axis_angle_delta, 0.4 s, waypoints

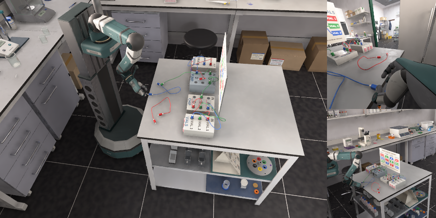R 391 -68 29, 64 34 -69, 48 -88 0, 13, tips 17 27 106, 17 67 108, 6 43 75. Base. Camera 1007 -1030 1173, -30 58 -76, 91 41 -5

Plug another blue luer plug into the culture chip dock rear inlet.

position: 2.7 1.5 -3.0; rotation: 0.06 0.05 1.00 3.7; gripper: 1.3; thumb: 0.1 0.1 0.0; index: 0.0 -0.1 0.0; middle: 0.0 0.0 0.0
base: 0.0 0.0 0.0
